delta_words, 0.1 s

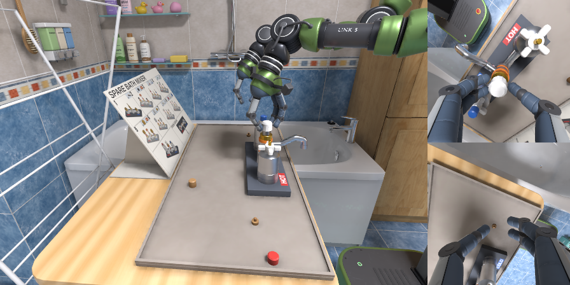R 129 262 950, 0 100 0, 93 0 37, 29, tips 0 -24 146, 12 23 147, -12 23 146. L 145 250 643, 10 99 5, -88 11 -45, 31, tips 0 24 145, 12 -23 146, -12 -23 147. Base. Camera 406, -1 43 90, 100 3 0

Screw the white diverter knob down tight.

R right 0t500500500i500500500m500500500 L left 2 near 1 tipnear 1 ccw 42 tipleft 1 open 3t500501501i500498500m500498500 B500500500
